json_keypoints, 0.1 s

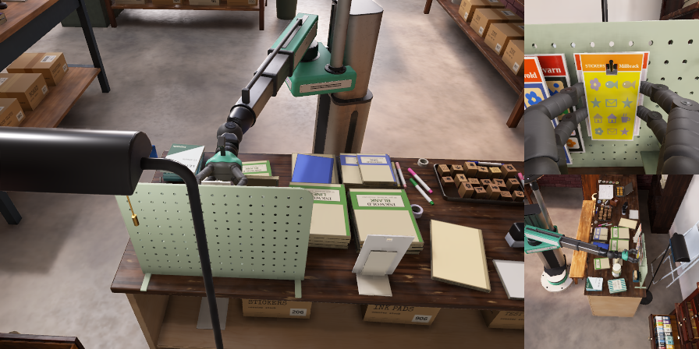R 543 925 241, 26 96 -4, 97 -26 0, 61, tips 18 -38 147, 18 39 147, -18 39 147, -18 -39 147. Camera 580 1567 888, -16 -73 -67, -98 22 0
{"arm": {"points": [511.5, 809.2, 246.1, 503.7, 935.5, 240.8, 582.0, 914.3, 240.8], "thumb": [18.4, -38.2, 146.7], "index": [18.4, 38.9, 146.7], "middle": [-18.4, 39.3, 146.9], "ring": [-18.4, -39.2, 146.7]}}

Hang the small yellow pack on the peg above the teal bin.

{"arm": {"points": [509.5, 802.5, 247.4, 503.1, 928.5, 243.4, 578.6, 908.1, 243.6], "thumb": [18.4, -37.2, 147.0], "index": [18.4, 37.7, 146.8], "middle": [-18.4, 37.8, 146.3], "ring": [-18.4, -37.8, 146.3]}}
